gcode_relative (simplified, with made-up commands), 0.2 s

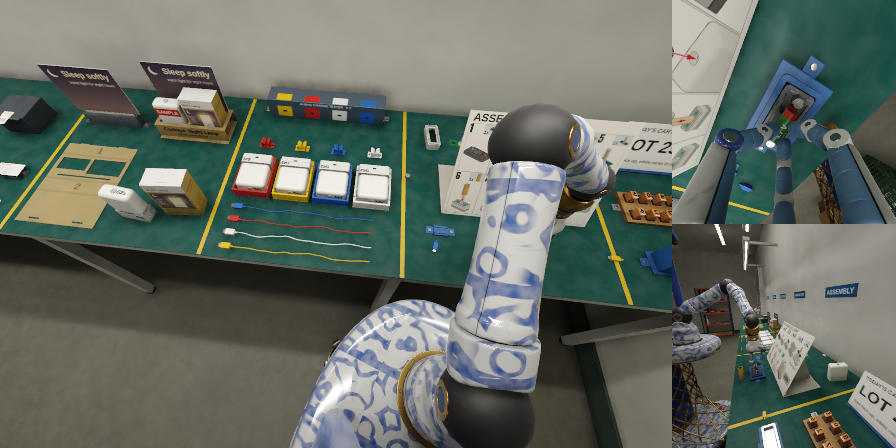R 528 -111 65, -2 0 -100, -94 -34 2, 12, tips 0 -14 146, 12 7 146, -12 7 147. Base. Camera -2 180 787, 42 21 -88, 44 -90 0

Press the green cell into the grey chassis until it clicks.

G91 G1 X0.0 Y0.0 Z0.0 A0.0 B0.0 C0.0 S4.1
M100 (thumb) 0.0 4.3 0.0
M100 (index) -1.4 -0.5 0.0
M100 (middle) 2.1 -1.5 0.0
